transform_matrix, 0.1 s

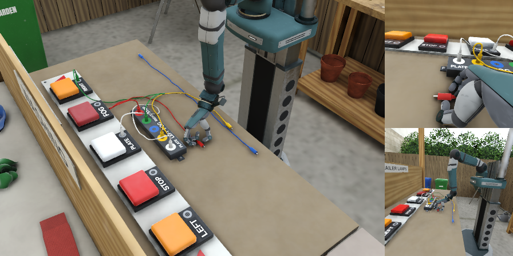R 489 218 1, 13 57 -81, 96 -28 -4, 15, tips 17 26 106, 17 67 108, 6 43 74. Base. Camera 1110 1033 1005, -43 -60 -67, -81 59 0
matrix: 0.254 0.958 0.135 0.489 0.769 -0.285 0.572 0.218 0.586 -0.042 -0.809 0.001; gripper: 0.015; thumb: 0.017 0.026 0.106; index: 0.017 0.067 0.108; middle: 0.006 0.043 0.074
base: 0.000 0.000 0.000

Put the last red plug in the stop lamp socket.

matrix: 0.255 0.957 0.136 0.489 0.769 -0.286 0.571 0.218 0.586 -0.041 -0.809 0.001; gripper: 0.008; thumb: 0.017 0.030 0.106; index: 0.018 0.062 0.108; middle: 0.007 0.043 0.075
